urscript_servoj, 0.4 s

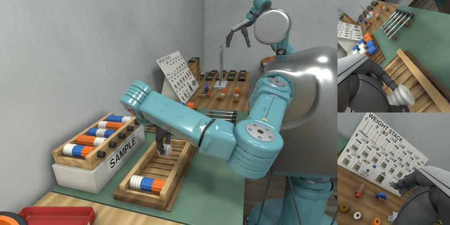R joints 138 60 -56 116 99 -116 57, 439 -281 317, 0 0 -100, 100 0 0, 96, tips 15 -12 123, 21 106 124, 4 106 125. L joints 130 104 -93 100 124 -96 -69, 378 484 90, 1 0 -100, -30 96 0, 17, tips 15 -26 124, 16 -70 125, 7 -45 63. Torso joints 105. Base. Camera -11 939 447, 58 -73 -37, -80 -60 -7
servoj([2.4165, 1.0471, -0.9749, 2.0302, 1.7200, -2.0214, 0.9953]) # right
rq_move(0) # right
set_thumb([0.015, -0.012, 0.123]) # right
set_index([0.021, 0.106, 0.124]) # right
set_middle([0.004, 0.106, 0.125]) # right
servoj([2.2692, 1.8197, -1.6189, 1.7496, 2.1693, -1.6761, -1.2123]) # left
rq_move(211) # left
set_thumb([0.015, -0.026, 0.124]) # left
set_index([0.016, -0.070, 0.125]) # left
set_middle([0.007, -0.045, 0.063]) # left
set_torso([0.105])
set_base([0.000, 0.000, 0.0000])

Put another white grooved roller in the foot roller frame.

servoj([2.4128, 1.0494, -0.9768, 2.0326, 1.7182, -2.0185, 0.9947]) # right
servoj([2.2980, 1.8845, -1.6253, 1.6449, 2.1343, -1.7938, -1.3406]) # left
rq_move(251) # left
set_thumb([0.018, -0.047, 0.118]) # left
set_index([0.018, -0.050, 0.120]) # left
